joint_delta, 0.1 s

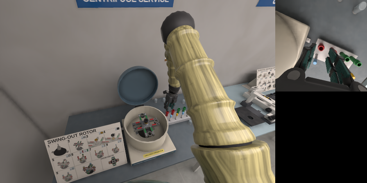R joints 122 6 -25 99 -140 30 -61, 704 -487 145, 1 1 -100, 11 -99 -1, 42. Torso joints 774. Base. Camera 134 -27 854, 75 -23 -62, -29 -96 0

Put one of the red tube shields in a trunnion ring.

R488506508496507484494500 B500500500
